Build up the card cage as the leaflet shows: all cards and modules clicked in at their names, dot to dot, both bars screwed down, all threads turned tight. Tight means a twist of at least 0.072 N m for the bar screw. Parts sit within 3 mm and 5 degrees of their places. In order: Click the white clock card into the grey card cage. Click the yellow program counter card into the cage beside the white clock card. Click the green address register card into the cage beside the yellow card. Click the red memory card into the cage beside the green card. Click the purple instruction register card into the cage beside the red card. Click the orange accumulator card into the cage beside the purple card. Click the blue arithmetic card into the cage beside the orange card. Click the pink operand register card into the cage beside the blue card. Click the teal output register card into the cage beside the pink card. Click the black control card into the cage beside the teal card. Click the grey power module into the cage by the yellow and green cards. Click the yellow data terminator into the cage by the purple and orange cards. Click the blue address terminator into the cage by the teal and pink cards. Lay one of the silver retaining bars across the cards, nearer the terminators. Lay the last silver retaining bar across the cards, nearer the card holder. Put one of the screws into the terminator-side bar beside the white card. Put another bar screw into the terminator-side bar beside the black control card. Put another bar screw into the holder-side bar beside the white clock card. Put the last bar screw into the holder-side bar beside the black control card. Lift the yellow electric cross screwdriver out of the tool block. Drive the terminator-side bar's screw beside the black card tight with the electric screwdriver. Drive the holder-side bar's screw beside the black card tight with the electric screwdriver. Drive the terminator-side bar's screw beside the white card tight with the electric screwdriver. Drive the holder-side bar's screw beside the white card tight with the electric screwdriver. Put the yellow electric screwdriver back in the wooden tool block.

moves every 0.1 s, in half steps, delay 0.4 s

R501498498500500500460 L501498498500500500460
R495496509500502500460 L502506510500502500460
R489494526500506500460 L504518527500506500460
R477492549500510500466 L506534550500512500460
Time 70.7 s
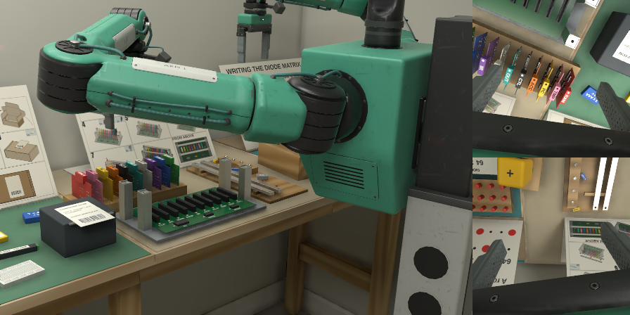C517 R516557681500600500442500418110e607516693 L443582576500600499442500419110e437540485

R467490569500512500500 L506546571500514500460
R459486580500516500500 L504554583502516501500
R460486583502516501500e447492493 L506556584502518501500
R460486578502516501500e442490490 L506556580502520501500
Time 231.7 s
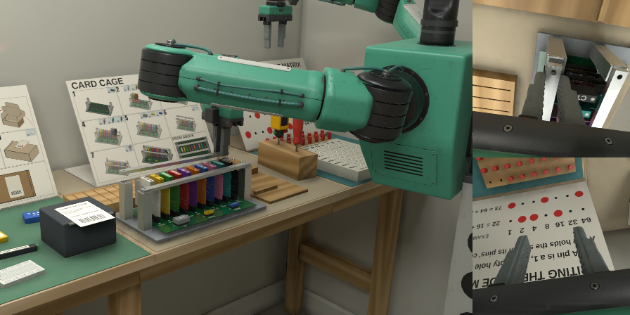C517 R534553735500600500426500432050e623515713 L495610614499600498566499425015e470543526

L497506496
L498504495
L498506495
L501498498
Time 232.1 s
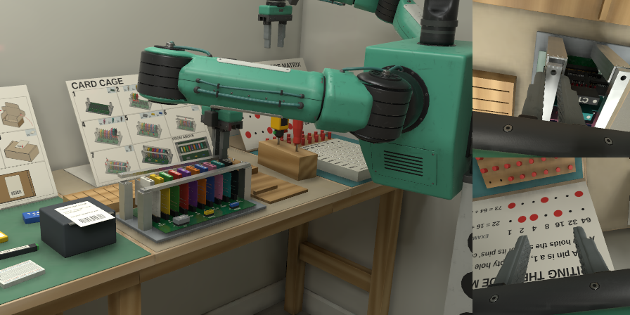C517 R534553735500600500426500432050e623515713 L494612613499600498566499425015e470544526

hold
hold
hold
hold
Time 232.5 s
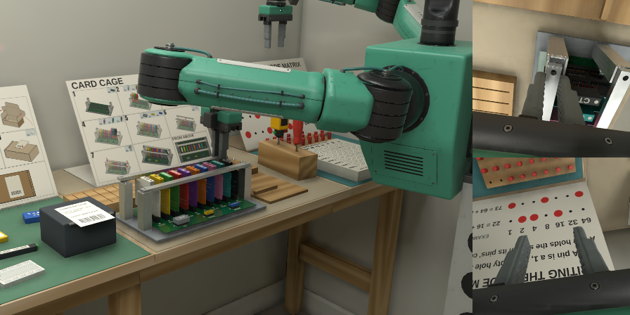C517 R534553735500600500426500432050e623515713 L494613613499600498566499425015e470545525

hold
L505502496
L508504493
L509504491
L505504494
L506502501499500497500
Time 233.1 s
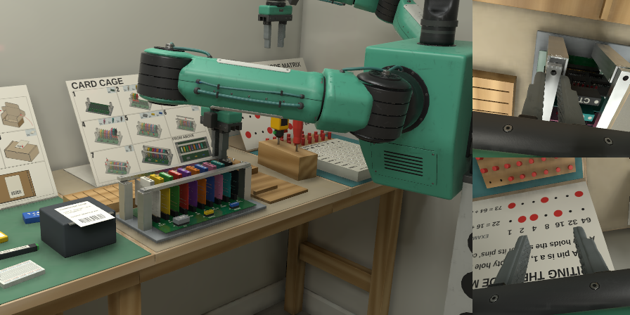C517 R534553735500600500426500432050e623515713 L494613613499600498566499425015e470545526

L508502506502500496500
L508502506502500496500
L503502504502500496500
L502502501505498496500
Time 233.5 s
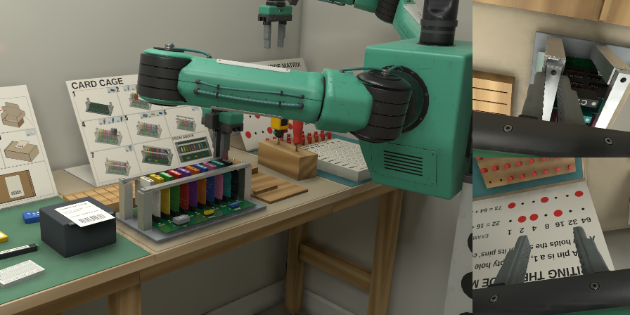C517 R534553735500600500426500432050e623515713 L495613613499600498566500425015e470545525

L503504499504494497500
L503502499501492498500
L503502499501492498500
hold
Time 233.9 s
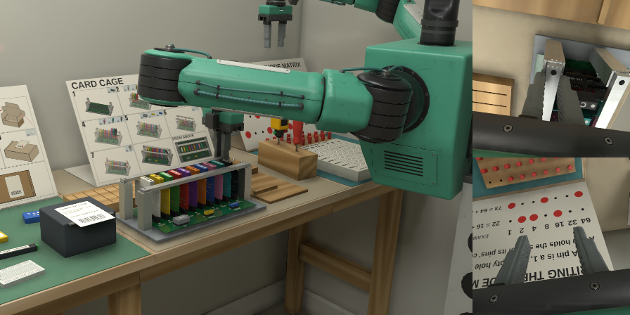C517 R534552735500600500426500432050e623515713 L495613613500600498566499425015e470545526

hold
L503500499
L503498499
L504498502501500498500
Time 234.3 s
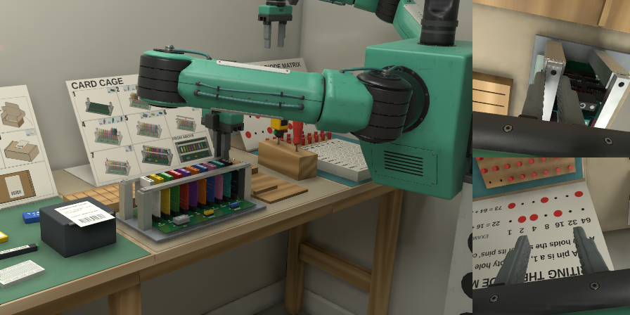C517 R534553735500600500426500432050e623515713 L495613613501600500569499428015e470546525

L505498503501502498500
L505498503501504498500
L505498503503506499500
L504498500503506499500
L504498500501508498500
